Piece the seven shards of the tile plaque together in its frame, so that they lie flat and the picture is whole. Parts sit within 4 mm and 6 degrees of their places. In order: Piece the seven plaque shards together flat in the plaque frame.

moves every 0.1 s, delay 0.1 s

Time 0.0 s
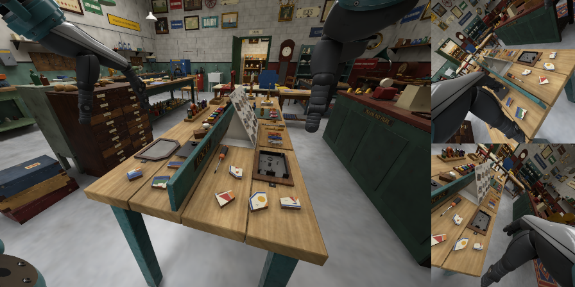C528 R537516312500600500554500584096t515488623i521606624m504606625e572491241 L449520328500600500446500416096t515512623i521394624m504394625e382518293

hold
R500498500 L500499500
R499495499e501500503 L499495499e499494497
R499490498e501499505 L499490499e498487494
R499485499e500495504 L499484498e497481492
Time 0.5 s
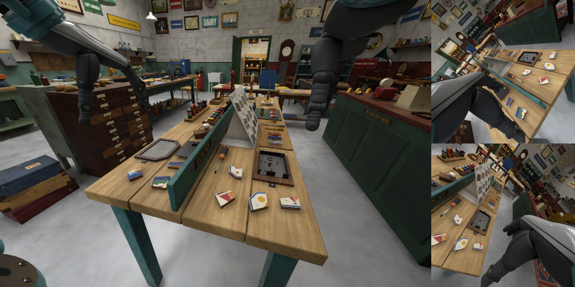C528 R537516313500600500554500584096t515488623i521606624m504606625e572492242 L449520329500600500446500416096t515512623i521394624m504394625e382518292

R500481499e498491503 L500481499e497476491
R500477499e496487502 L500477499e497472490
R499473499501500500500e494485501 L500474499501500500500e498469489
R499475500e494485501 L500476500e498472490
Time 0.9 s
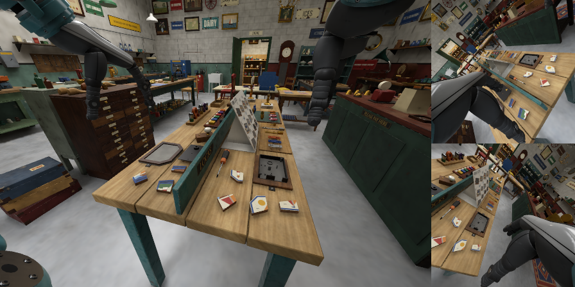C528 R539515315500600500554500584096t515488623i521606624m504606625e573496246 L451518331500600500446500416096t515512623i521394624m504394625e384516292

R500479500e495486500 L500479500e498475492
R501483501e496486500 L500482501e498477494
R500481500e496485499 L500481500e498477494
R500481500e495485499 L500481500e498476494
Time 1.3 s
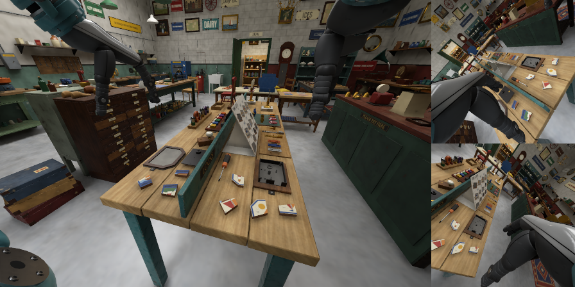C528 R541514319500600501554499584096t515488623i521606624m504606625e573498249 L453518335500600501446501416096t515512623i521394624m504394625e385511291

R500481500e495485499 L500481500e498477495
R500482500e496485500 L500481500e498477495
R500479500e495483499 L500479500e498475495
R500479500e495483499 L500479500e498475495
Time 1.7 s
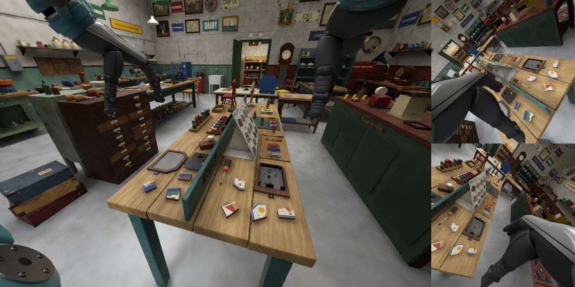C528 R543514322500600501554499584096t515488623i521606624m504606625e573500252 L455518338500600501446501416096t515512623i521394624m504394625e387510292

R500480500e495483499 L500480500e499476495
R500482501e496484499 L500481501e499477495
R500481501e496484499 L500481501e499477496
R500480500e495484500 L500480500e499476496
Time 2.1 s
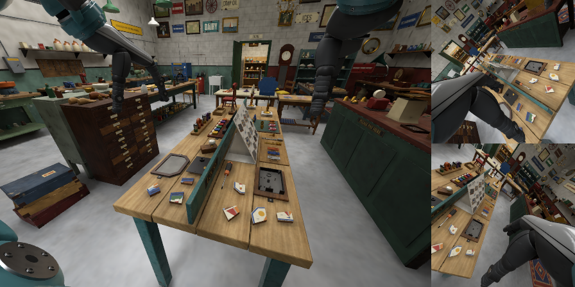C528 R544515325500600501554499584096t515488623i521606624m504606625e573501254 L457518341500600501446501416096t515512623i521394624m504394625e388508293

R500480500e495484500 L500480500e499476496
R501481500e496484499 L500481500e499477496
R501481500e496483499 L500481501e500477497
R500482500e496484500 L500481500e500477497
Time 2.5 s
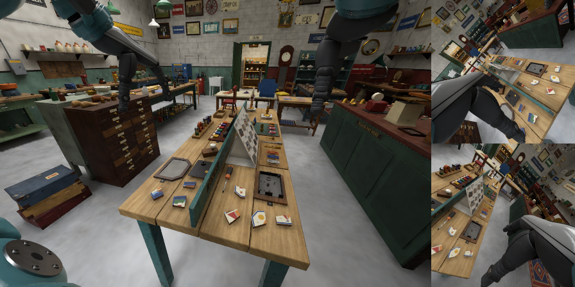C528 R546515327500600501554499584096t515488623i521606624m504606625e573504256 L458519343500600501446501416096t515512623i521394624m504394625e389508293

R500481501e495484501 L501481500e500477497
R500481501e495484501 L501481500e500478498
R500481501e495484500 L500480501e500477498
R501481500e496484501 L500481501499500500500e500477498
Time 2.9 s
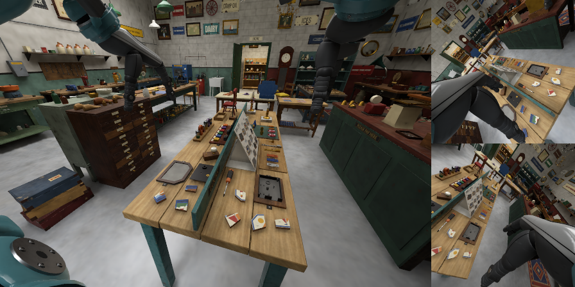C528 R547515329500600501554499584096t515488623i521606624m504606625e572505258 L460519345500600501446501416096t515512623i521394624m504394625e391505294

R501481500499500500500e496484501 L500481500e500477498
R500481500e496484501 L500480500e499477498
R500482501e497485502 L500482501e499478498
R500486501e500489502 L501486501e498481499
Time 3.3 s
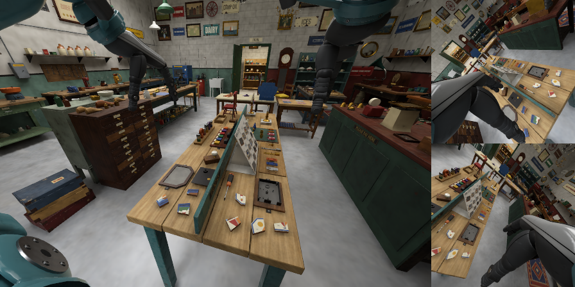C528 R549516331500600500554500584096t515488623i521606624m504606625e572508260 L461519347500600500446500416096t515512623i521394624m504394625e392506295

R501490501e500494503 L501491501e499487500
Re499500503 L501495501
hold
hold
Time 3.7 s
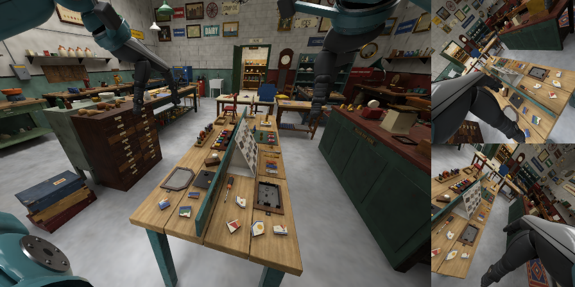C528 R549518332500600500554500584096t515488623i521606624m504606625e572510262 L462522348500600500446500416096t515512623i521394624m504394625e392505296

hold
hold
hold
B501501500
B506506500
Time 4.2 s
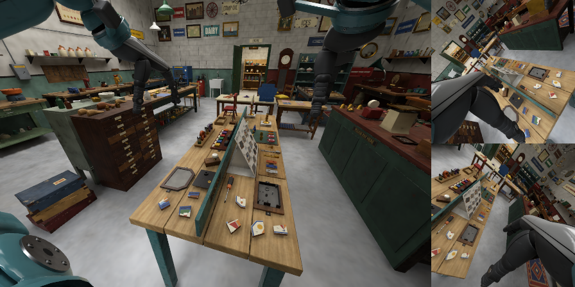C528 R549518332500600500554500584096t515488623i521606624m504606625e572510262 L462521348500600500446500416096t515512623i521394624m504394625e392505296

B516515500
B527524500
B535532500
B541538500
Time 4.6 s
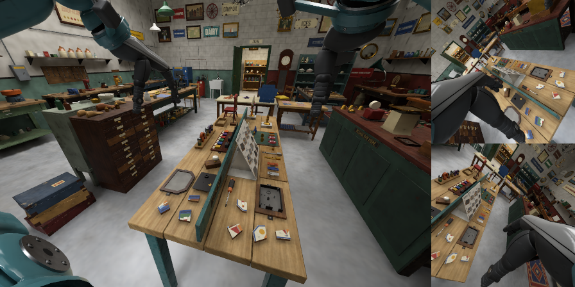C528 R549517332500600500554500584096t515488623i521606624m504606625e571510266 L462521348500600500446500416096t515512623i521394624m504394625e391505299

L499500501 B544541500
B543540500
B539537500
B533531500
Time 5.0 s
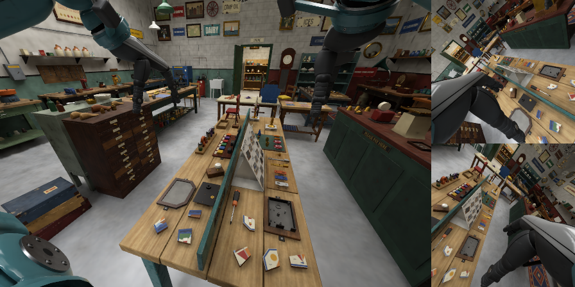C528 R549518332500600500554500584096t515488623i521606624m504606625e572510262 L462521348500600500446500416096t515512623i521394624m504394625e392505296

B525523500
B515514500
hold
hold
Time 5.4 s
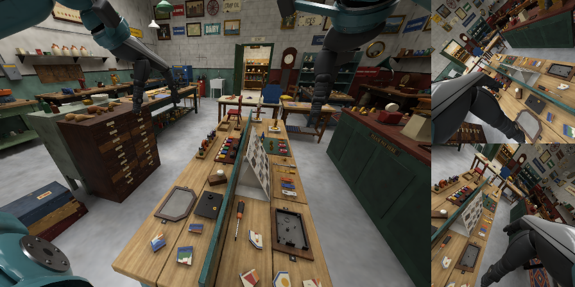C528 R549518332500600500554500584096t515488623i521606624m504606625e572510261 L462521348500600499446500416096t515512623i521394624m504394625e392505295

B500500500
L500500500
L497504505499500499500
L494507506498499497500
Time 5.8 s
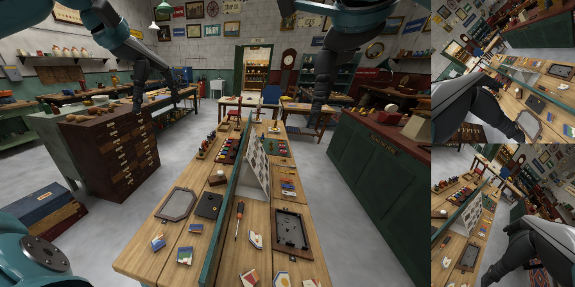C528 R549517332500600500554500584096t515488623i521606624m504606625e572510263 L462521348500600500446500416096t515512623i521394624m504394625e392505296

L492509505497498496500
L491513507496498495500
L490519510495498494500
L490524513494498492500
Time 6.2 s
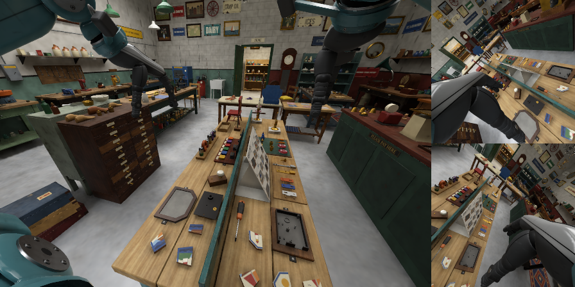C528 R549517332500600500554500584096t515488623i521606624m504606625e572510263 L459526351507600495448499415096t515512623i521394624m504394625e388514299

L493529512493498492500
L498533511493499491500
L505536510492501491500e499544518
L513539509491503491500e505545521
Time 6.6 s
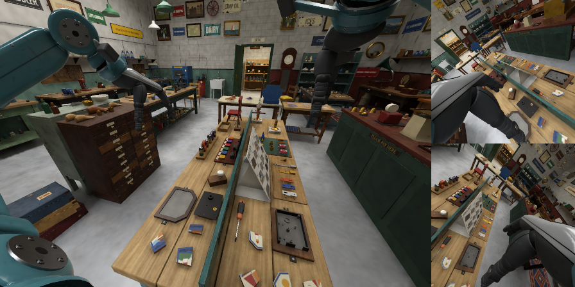C528 R549518332500600500554500584096t515488623i521606624m504606625e572510262 L457536355518597487449498414096t515512623i521394624m504394625e386527304

L522540507490504492500e510548523
L533541503491506492500e519549526
L542541500492509493500e525546526
L550545497495511496500e532546526
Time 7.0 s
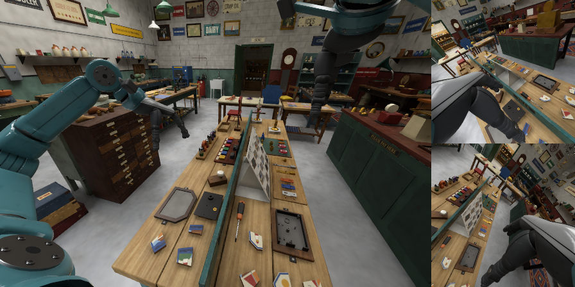C528 R549518332500600500554500584096t515488623i521606624m504606625e572510262 L468555357530591471442493419096t515512623i521394624m504394625e393552317

L555550495498513501500e540544526
L560555491502515504500e545541523
L564556485506517506500e549538519
L565551479509518506500
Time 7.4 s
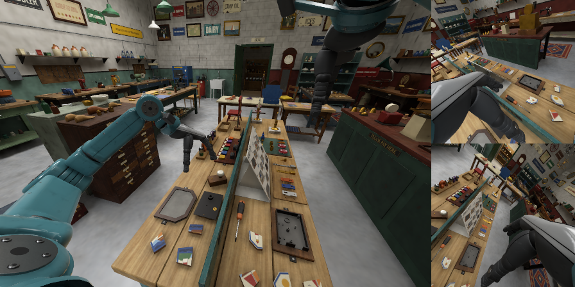C528 R549517332500600500554500584096t515488623i521606624m504606625e572510262 L488574355523590464429490430096t515512623i521394624m504394625e406566324

L564544473511518506500
L561536468512519504500
L557528465513519503500
L552521464513517502500
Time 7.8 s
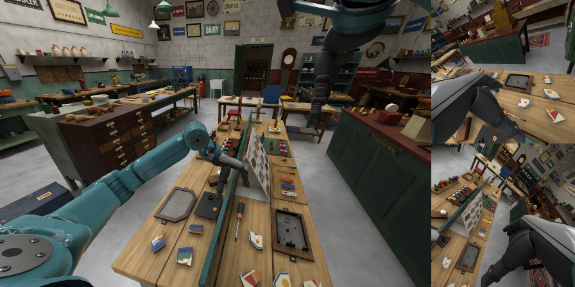C528 R549518332500600500554500584096t515488623i521606624m504606625e572510262 L515593345506596473414492450096t515512623i521394624m504394625e428578330

L546515465513516501500
L539510467511514500500
L532507471510512499500
L524505476508510499500
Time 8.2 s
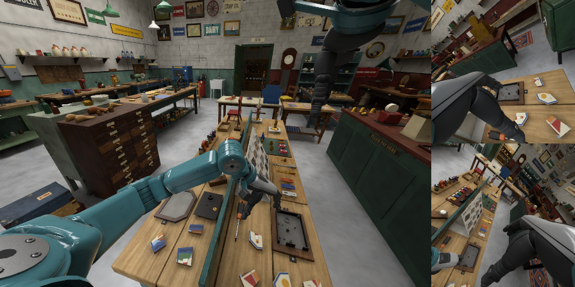C528 R549518332500600500554500584096t515488623i521606624m504606625e572510262 L534600331499600490404496471096t515512623i521394624m504394625e446583330

L517503482506507499500
L510501489503504499500
L505500495501502499500
hold
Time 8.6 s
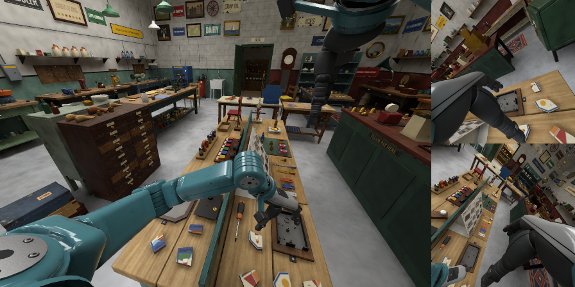C528 R549518332500600500554500584096t515488623i521606624m504606625e572510262 L542602323500600500402500481096t515512623i521394624m504394625e454584329

hold
L501505500500500500500t500499500i500501500m500501500
L503511499500501500500t500496501i500505501m500505500
L509522497500503501500i500505501
